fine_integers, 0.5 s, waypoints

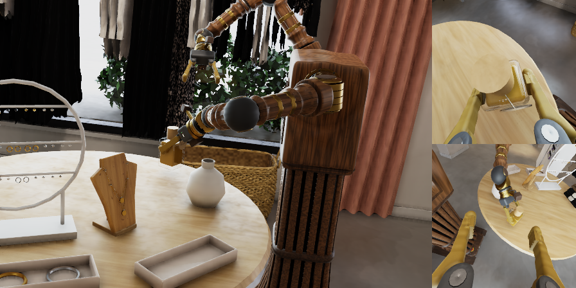R 443 -47 303, -12 81 -57, 99 12 -3, 100. L 502 124 97, 65 -36 -67, -48 -88 1, 69. Camera 213 1826 674, 8 -95 -31, -99 -11 9
44278,-4689,30325,-15314,-17027,-7641,10000,50218,12381,9681,26096,-6602,11615,6914

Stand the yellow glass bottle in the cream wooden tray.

44231,-4693,30335,-15324,-17032,-7668,10000,48082,31472,18427,29241,-592,10247,5958
